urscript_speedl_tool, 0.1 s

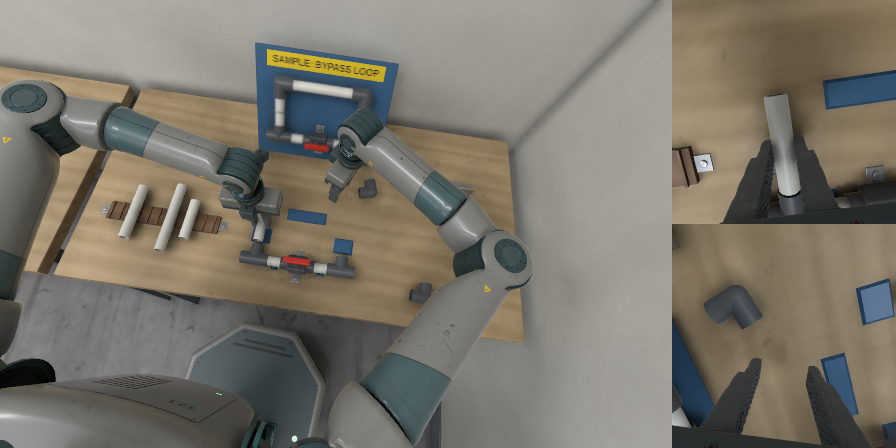R 55 751 400, -9 100 5, -55 -1 -84, 52. L -150 783 311, 0 100 0, 99 0 -13, 24. Base. Camera 819, 6 93 37, 100 -6 0

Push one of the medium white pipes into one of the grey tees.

speedl(in_tool([0.029, -0.084, 0.001, 0.03, 0.09, 0.71]), a=5) # right
rq_move(151) # right
speedl(in_tool([0.003, 0.003, 0.011, 0.00, 0.00, 0.00]), a=5) # left
rq_move(255) # left
set_base([0.000, 0.000, 0.00])
